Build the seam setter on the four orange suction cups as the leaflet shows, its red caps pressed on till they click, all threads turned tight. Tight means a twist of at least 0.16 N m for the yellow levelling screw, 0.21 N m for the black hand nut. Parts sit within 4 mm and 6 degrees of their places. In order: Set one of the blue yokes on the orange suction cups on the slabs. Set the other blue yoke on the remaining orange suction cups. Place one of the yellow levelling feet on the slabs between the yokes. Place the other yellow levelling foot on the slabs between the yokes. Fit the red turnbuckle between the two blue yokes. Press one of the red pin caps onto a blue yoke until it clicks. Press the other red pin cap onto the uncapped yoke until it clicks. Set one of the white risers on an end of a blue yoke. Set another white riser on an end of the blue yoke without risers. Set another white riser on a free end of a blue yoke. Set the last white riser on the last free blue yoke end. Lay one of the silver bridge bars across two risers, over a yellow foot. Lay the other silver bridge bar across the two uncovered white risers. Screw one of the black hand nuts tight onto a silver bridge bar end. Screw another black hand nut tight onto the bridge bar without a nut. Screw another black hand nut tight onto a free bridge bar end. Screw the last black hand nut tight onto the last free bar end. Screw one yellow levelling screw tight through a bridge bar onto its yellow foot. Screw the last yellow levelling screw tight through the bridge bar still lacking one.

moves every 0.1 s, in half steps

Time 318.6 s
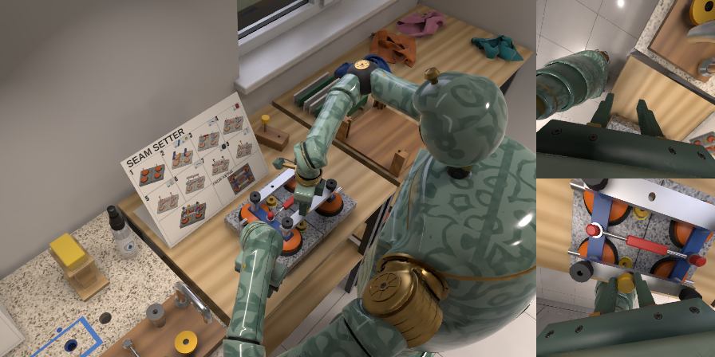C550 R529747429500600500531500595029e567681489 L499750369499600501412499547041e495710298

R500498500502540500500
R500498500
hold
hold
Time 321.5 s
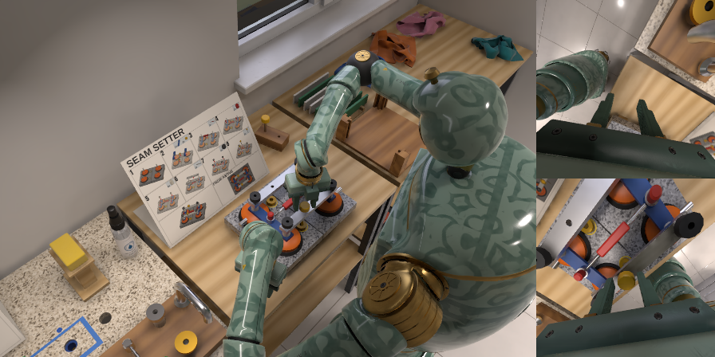C550 R529744429500600500597500526039e565673488 L499750369499600501412499547041e495710298

R490460543502494502500
R479476578504486502500
R473490599504484502500
R472498605506484503500
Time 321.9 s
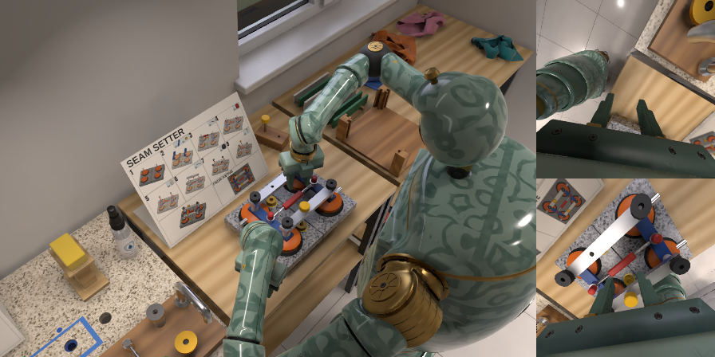C550 R524740446498600503594501535039e573670494 L499750369499600501412499547041e494710298

R472500607506484503500
R472500605506484503500
R470500605506484503500
R470500607506484503500
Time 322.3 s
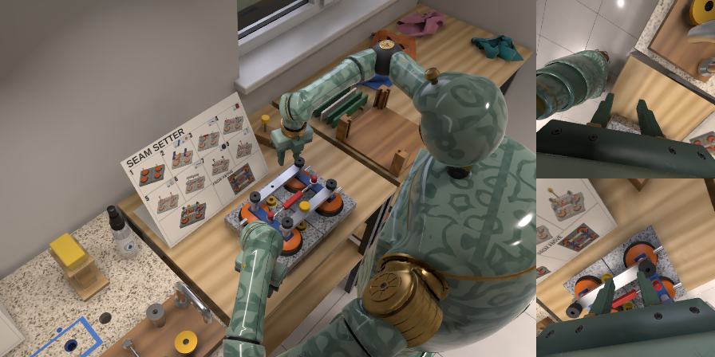C550 R517740469495600507589501546039e582672500 L499750369499600501412499547041e495710298

R470500605506484503500
R472500605506484503500
R470500605507482505500
R470500605507482505500
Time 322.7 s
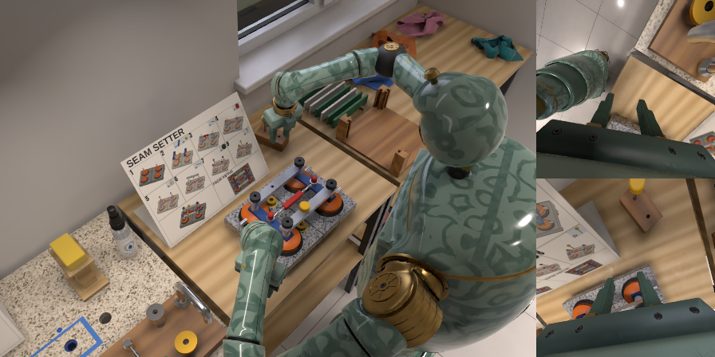C550 R511740493492599510582501557039e586675501 L499750369499600501412499547041e494710298

R470500605507484505500
R469500603507484505500
R467498603507484505500
R467500603507484505500
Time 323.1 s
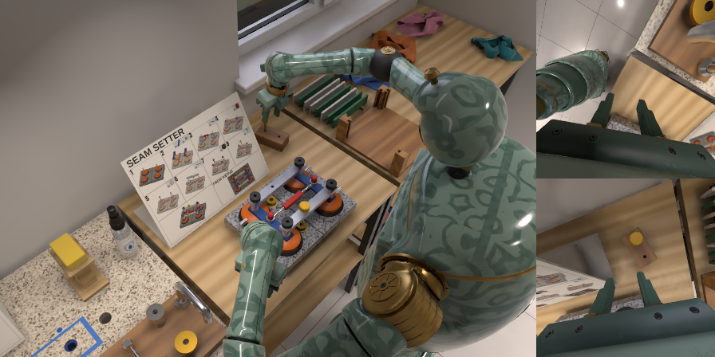C550 R505740516488599512575501567039e584678500 L499750369499600501412499547041e494710298

R471514595507484505500
R474526583507486505500
R483536554506492503500
R490536521
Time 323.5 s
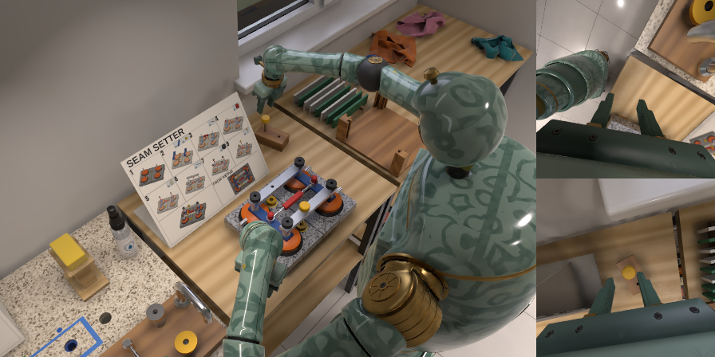C550 R501746531485598514569500573039e575683495 L499750369499600501412499547041e494710298

R494522505
hold
R500500498
hold
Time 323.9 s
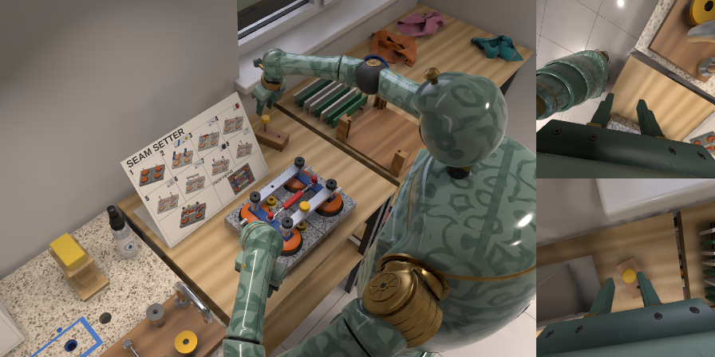C550 R500748531485598514569500572039e574684494 L499750369499600501412499547041e494710298

hold
hold
R504514500
R508532501
R508544503
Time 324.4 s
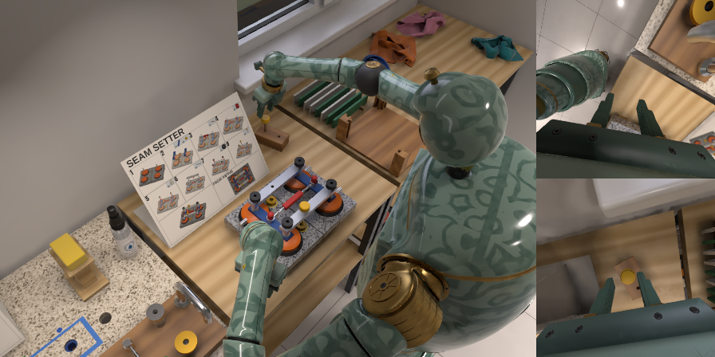C550 R501752531485598515569500572039e575686494 L499750369499600501412499547041e494710298

R504546502
R500534500
R500520500
R500508500
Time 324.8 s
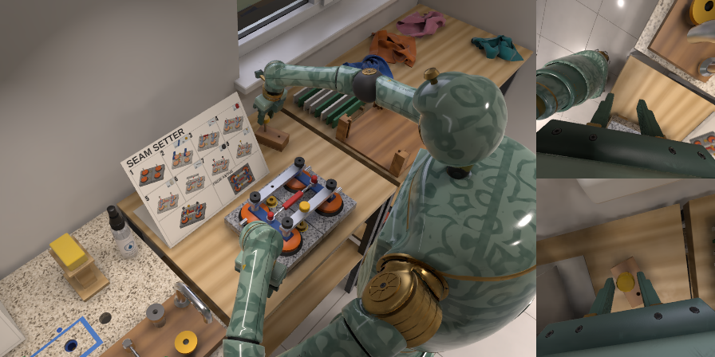C550 R501759532485598514569500572039e573690492 L499750369499600501412499547041e494710298

hold
hold
R502498498500500500483
hold
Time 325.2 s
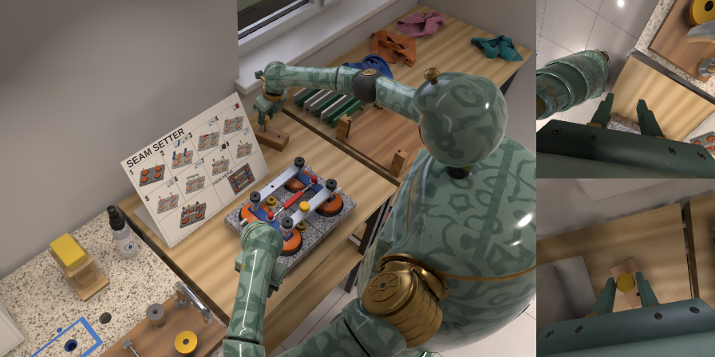C550 R502760531485598514569500572029e573690492 L499750369499600501412499547041e494710298

hold
hold
hold
R500498500500500500493
R500498500500500500504
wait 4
